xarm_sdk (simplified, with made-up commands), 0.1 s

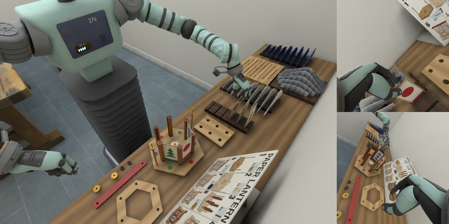R 459 -317 291, 0 0 -100, 64 77 0, 16, tips 13 20 104, 13 60 105, 5 36 62. L 589 357 158, 0 0 -100, -100 -2 0, 13, tips 13 -27 105, 18 -52 106, 4 -52 105. Base. Camera 785 -234 689, -51 44 -74, 70 71 -7
right.set_servo_cartesian([459.4, -317.4, 291.0, 179.9, -0.2, 140.0])
right.set_gripper_position(166)
right.move_thumb(12.6, 19.5, 104.5)
right.move_index(12.9, 59.6, 105.1)
right.move_middle(5.4, 36.2, 61.9)
left.set_servo_cartesian([588.9, 357.0, 157.7, 179.8, -0.1, -89.0])
left.set_gripper_position(136)
left.move_thumb(12.6, -26.8, 104.8)
left.move_index(18.3, -52.4, 105.9)
left.move_middle(3.7, -52.2, 105.3)
base.move(0.0, 0.0, 0.0)

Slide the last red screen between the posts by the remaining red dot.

right.set_servo_cartesian([459.6, -317.5, 290.9, 179.9, -0.2, 140.0])
right.move_thumb(12.5, 18.8, 104.5)
right.move_index(12.8, 59.6, 105.5)
right.move_middle(5.4, 36.4, 61.9)
left.set_servo_cartesian([589.0, 356.7, 144.1, 179.6, -0.1, -88.9])
left.set_gripper_position(137)
left.move_thumb(12.7, -26.7, 104.8)
left.move_index(18.3, -52.5, 105.9)
left.move_middle(3.8, -52.3, 105.3)
